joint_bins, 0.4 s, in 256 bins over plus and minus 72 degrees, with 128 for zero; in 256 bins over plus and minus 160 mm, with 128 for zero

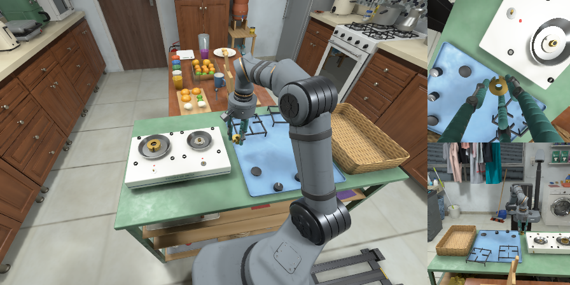R joints 58 -72 28 78 -26 89 1, 530 -38 124, 0 0 -100, 23 97 0, 44. Torso joints 654. Base. Head -10 47. Camera 19 155 668, 67 -12 -73, -17 -98 0

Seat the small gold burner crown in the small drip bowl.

100 140 138 104 121 145 84 77 128 128 128 128 128 128
